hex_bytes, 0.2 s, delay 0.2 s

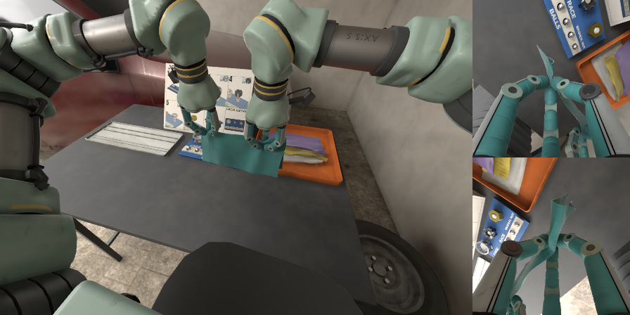R 71 274 358, 6 97 22, -25 23 -94, 5, tips 0 -9 147, 9 7 147, -9 7 147. L -76 257 397, 6 97 22, 25 -23 94, 4, tips 0 8 147, 9 -6 148, -9 -6 147. Base. Head 18 42. Camera 484, 0 67 74, 100 0 0

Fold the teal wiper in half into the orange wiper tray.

93D71484187C8017FDFFF8008008008008008008008008006BC8EC84177D8037FEFFF800800800800800800800800800800800800800800
